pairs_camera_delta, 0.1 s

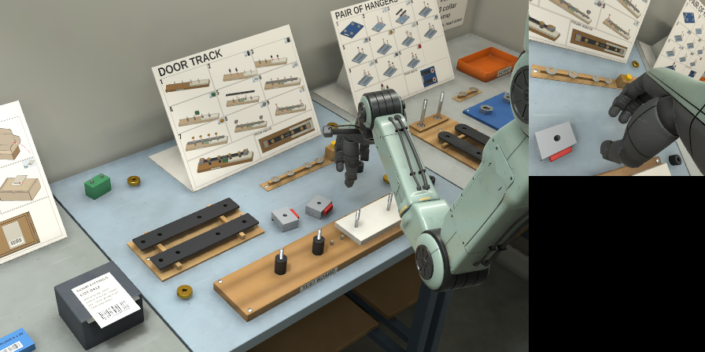R 187 -9 1557, -4 83 56, -7 -56 82, 40, tips 20 26 149, 31 85 150, 8 86 150, -13 49 80. Base. Camera 1812, 4 -82 -57

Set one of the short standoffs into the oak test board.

position x=+22 y=-24 z=+54 rotation rx=+0.3 ry=+6.8 rz=+4.3 thumb thumb_x=+0 thumb_y=+0 thumb_z=+0 index index_x=+0 index_y=-1 index_z=+0 middle middle_x=+0 middle_y=+0 middle_z=+0 ring ring_x=+0 ring_y=+0 ring_z=+0 | base forward=+0 left=+0 turn_left=+0.0
